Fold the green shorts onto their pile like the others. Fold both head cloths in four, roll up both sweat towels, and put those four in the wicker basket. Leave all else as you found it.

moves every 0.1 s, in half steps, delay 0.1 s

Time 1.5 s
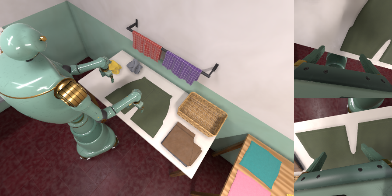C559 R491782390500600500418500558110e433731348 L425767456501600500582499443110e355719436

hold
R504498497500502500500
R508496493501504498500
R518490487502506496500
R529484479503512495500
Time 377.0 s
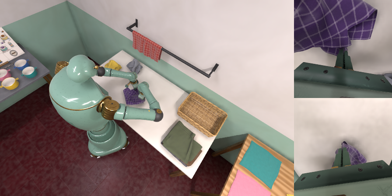C559 R508793422505600507450509414002e529725351 L486811463510599505448501585002e408750467

R501472503500502500500 L487458504496476503500
R500472504 L484458505497470501500
R499470506502504501500 L481456506497468501500
R498468508 L479456510499468502500
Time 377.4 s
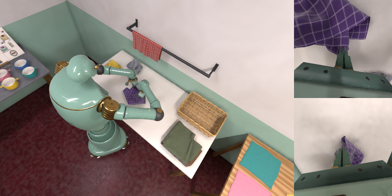C559 R508787423505600507449509414002e530722351 L483801464508600504432503573002e406749471

R498468508500502500500 L476456512499468502500
R499468511501504498500 L474454512497468501500e486492520
R498468513 L471454512496468503500e486490520
R495468513500504500500 L470456514498468504500
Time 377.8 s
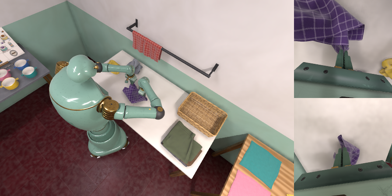C559 R508780425506600508447510416002e530719353 L478791467507600504416503554002e402747475

R495466513 L470456516499468502500
R497466514500504500500 L470456516499468502500
R497466514 L470456516497468501500
R495466513502502501500 L470458514497468501500
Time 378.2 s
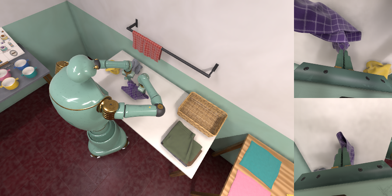C559 R508772428506600508444510417002e531715357 L471781470505600505405503532002e398742483

R496466512502504501500 L472458515496468503500
R496464512 L474458516498468504500
R495464513500502500500 L474458516500470500500
R495466513501502498500 L476460517499470497500
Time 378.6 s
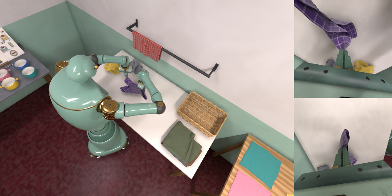C559 R507766431506599509443510419002e531712359 L466773473503600505401503511002e395736488

R496464512501502498500 L476462517498470499500
R495464511500502500500 L476460517498472499500
R494464512500502500500 L476460517499472497500e479470519
R494462512 L476462517501472498500
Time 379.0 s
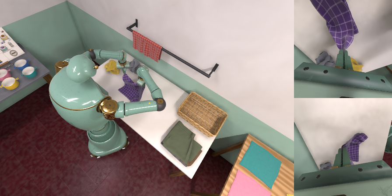C559 R506757434506599509442511419002e530705363 L460763478505600505401505486002e389726495

R494462512502502501500 L478464518500472500500
R494464512502504501500 L478464518498472499500
R496464512 L478462516499472497500
R496462512 L478462516501472498500
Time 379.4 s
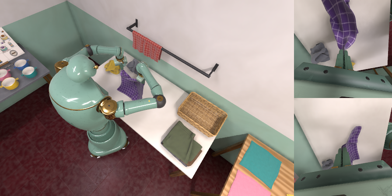C559 R505749437506599509440511421002e530700366 L455755482505600506407507465002e384718499

R496462512501502498500 L478464516501472498500
R496464512 L481464515499472497500
R499466511500502500500 L484462514499472497500
R501466512500502500500 L486462515501474498500
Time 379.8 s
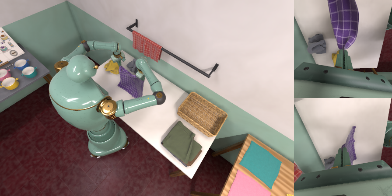C559 R504741440507599510439512422002e529695369 L451747485506600507417509446002e379710501

R503466513503504499500 L489464517502478496500
R504468511 L491464518500480496500
R504468511501502498500 L495464520500482496500e489480504
R504470513501502498500 L496466521502482496500e495482502
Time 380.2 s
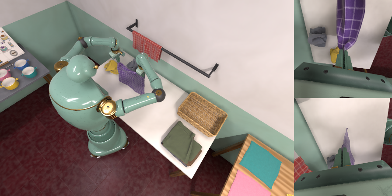C559 R505734442508599510438513423002e527690371 L448739489507599508427511432002e376704502

R505476512501504498500 L499470520502484496500
R505480507 L499476515502488496500
R503486504 L500484509502492496500
R501492503 L500492504
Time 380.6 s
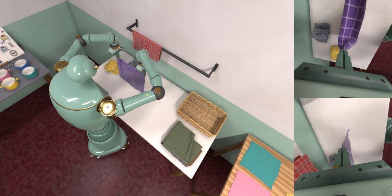C559 R506729445509599511436514424002e526688372 L448733493509599510435514425002e375701502

R499496502 L499496502
hold
hold
hold
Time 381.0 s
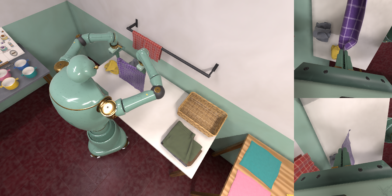C559 R506728445509599511436514424002e526687373 L448733494509599510436514425002e375700502

L500498500
L500498500500498500500
hold
hold
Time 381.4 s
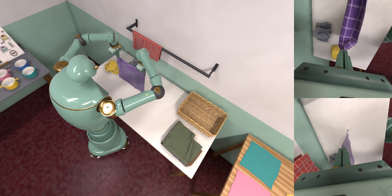C559 R506728445509599511436514424002e526687373 L448733494509599510436514424002e375700502

hold
hold
hold
hold
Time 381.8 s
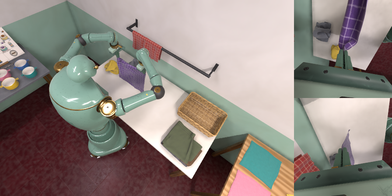C559 R506728445509599511436514424002e526687373 L448733494509599510436514424002e375700502

hold
hold
hold
hold
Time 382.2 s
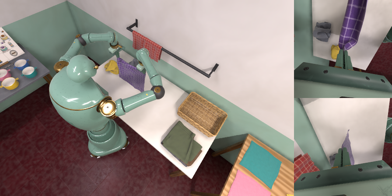C559 R506728445509599511436514424002e526687373 L448733494509599510436514424002e375700502

hold
B500501500
B498504500
B496508500
B493513500
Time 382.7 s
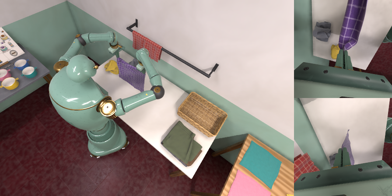C559 R505728446509599511436514424002e524687373 L447733494509599510436514424002e373700503

B490518500
B487523500
B485527500
B483531499
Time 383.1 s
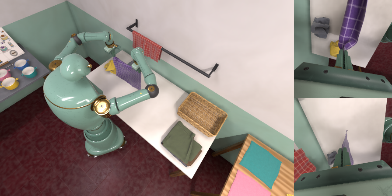C559 R495728447509599511436514424002e517687375 L437733496509599510436514424002e366700504

B480534499
R498498499 B478537500
B477540500
B476543500
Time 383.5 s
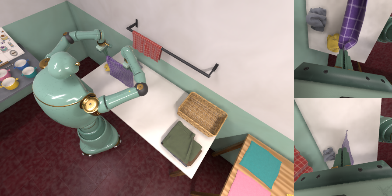C559 R475728451509599511436514424002e495687378 L417733499509599510436514424002e344700508

L497500501 B476544500
B475545499
B475545499
B475545500
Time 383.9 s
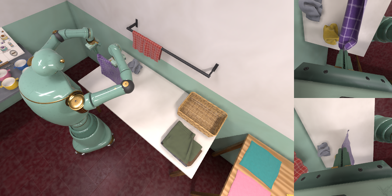C559 R453728455509599511436514424002e472687382 L395733504509599510436514424002e321700513

B475544500
B476543500
B477541500
B478538500
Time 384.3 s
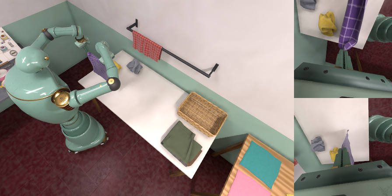C559 R431728459509599511436514424002e451687387 L373733508509599510436514424002e300700517

B480535500
B482532499
B484528499
B487523500
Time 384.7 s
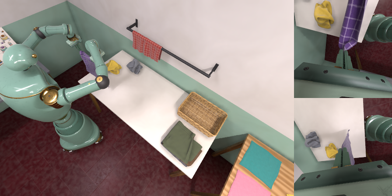C559 R415728462509599511436514424002e435687389 L357733511510599510436514424002e284700520

B490519500
B492514500
B495509500
B498504500
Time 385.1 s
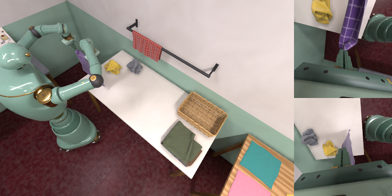C559 R408728463509599511436514424002e427687391 L350733512510599510436514424002e277700521

hold
hold
hold
hold
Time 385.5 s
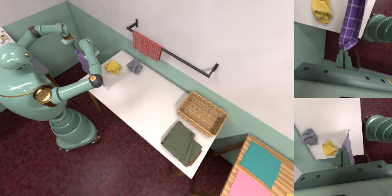C559 R408728463509599511436514424002e427687391 L350733512509599510436514424002e276700521

hold
hold
hold
hold
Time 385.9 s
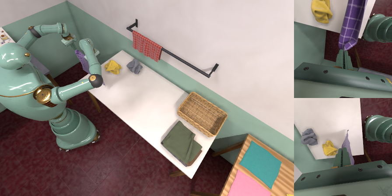C559 R408728463509599511436514424002e427687391 L350733512509599510436514424002e276700521

hold
hold
hold
hold
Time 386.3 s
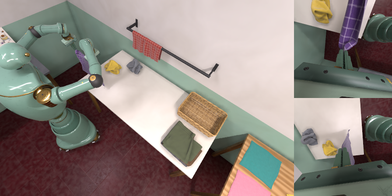C559 R408728463509599511436514424002e427687391 L350733512509599510436514424002e276700521

hold
hold
hold
hold
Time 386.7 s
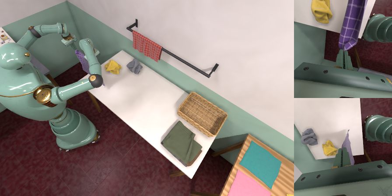C559 R408728463509599511436514424002e427687391 L350733512509599510436514424002e276700521

hold
hold
R503498504 L503498504
R505500507 L507500508
R511502514501500498500 L512500515
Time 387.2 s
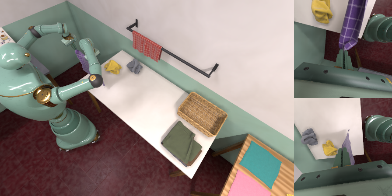C559 R408728464509599511436514424002e427687391 L350733513509599510436514424002e277700521

R518502522 L515500523503500499500
R521504529503500499500 L520504528504500497500
R523508530504500497500 L523506530
R520512526504500497500 L520508526504500497500
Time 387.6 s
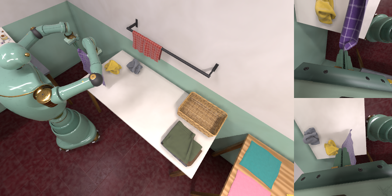C559 R413730470510599512436515425002e426690395 L355734519510599511436515425002e280702520

R516514522504500497500 L514510521
R511520514 L509518513503498499500
R506526510 L506528510
R505534507 L504536504
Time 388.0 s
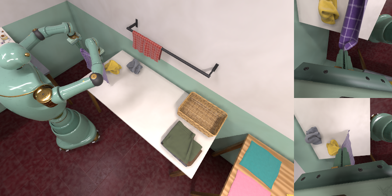C559 R416734474511599513436517425002e426693398 L358738523511599513437517424002e282706520

R503538504 L502540501
R497538496499500502500 L496536496499500502500
R492534489498500504500 L490532488496500503500
R487530482496500503500 L483530480494500504500e491524500
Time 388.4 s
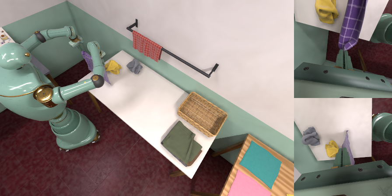C559 R416743474510599512436516425002e426698397 L357746522510599512437515424002e281711520

R480530477494500504500 L479528476494500504500
R477528475495500506500 L478528473496500504500
R478528473495500506500 L480528474495500506500
R480528474493500505500 L479528476495500506500
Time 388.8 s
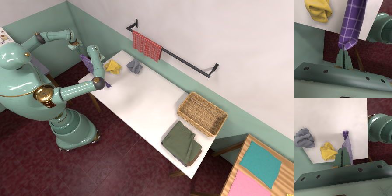C559 R411749468506599508436511424002e428701395 L353753517506600508436510424002e279715520

R480526477493500505500 L479524476493500505500
R479524476494500504500 L479524476493500505500
R478524473493500505500 L479524476493500505500
R480524474495500506500 L478524473493500505500
